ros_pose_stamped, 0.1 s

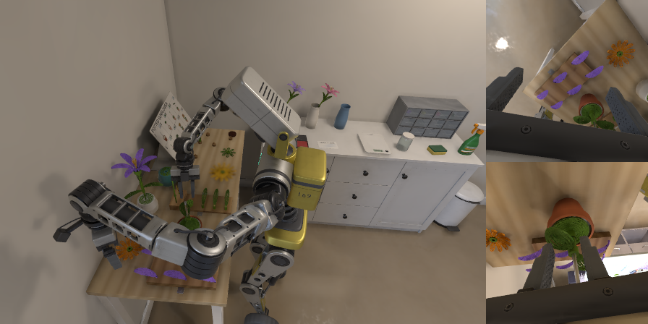R 387 83 190, -13 37 -92, -94 -34 0, 34. L 440 440 350, 0 0 -100, 64 -76 0, 110. Base. Camera 25 753 1031, 15 -73 -66, -97 -23 4
right_pose: {position: {x: 0.3868, y: 0.0829, z: 0.1900}, orientation: {x: -0.801, y: 0.563, z: 0.166, w: 0.118}}
right_gripper: {position: 0.0344}
left_pose: {position: {x: 0.4400, y: 0.4398, z: 0.3498}, orientation: {x: 0.939, y: 0.343, z: 0.001, w: 0.000}}
left_gripper: {position: 0.1100}
base: {forward: 0.0000, left: 0.0000, turn_left: 0.000}

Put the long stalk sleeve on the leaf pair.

right_pose: {position: {x: 0.4041, y: 0.0302, z: 0.1869}, orientation: {x: -0.774, y: 0.601, z: 0.157, w: 0.122}}
left_pose: {position: {x: 0.4400, y: 0.4396, z: 0.3499}, orientation: {x: 0.939, y: 0.343, z: 0.002, w: 0.000}}
base: {forward: -0.0001, left: 0.0000, turn_left: 0.000}
